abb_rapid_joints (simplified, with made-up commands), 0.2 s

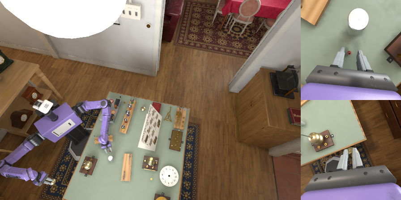R joints 129 82 76 119 67 100 -13, 479 -324 256, 42 15 -89, 34 -94 0, 15. L joints 121 45 48 108 79 56 19, 553 181 61, 32 -15 -93, -41 -91 0, 38. Torso joints 734. Base. Camera 1100 188 1795, -34 37 -86, 70 71 3
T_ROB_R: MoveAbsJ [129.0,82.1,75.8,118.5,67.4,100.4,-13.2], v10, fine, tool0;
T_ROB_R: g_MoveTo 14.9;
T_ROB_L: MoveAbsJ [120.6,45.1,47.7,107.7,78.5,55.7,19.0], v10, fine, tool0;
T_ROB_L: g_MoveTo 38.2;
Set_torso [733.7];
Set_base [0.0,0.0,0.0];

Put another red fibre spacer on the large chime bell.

T_ROB_R: g_MoveTo 0.3;
T_ROB_L: MoveAbsJ [119.6,45.1,47.3,107.5,77.5,54.6,19.8], v50, fine, tool0;
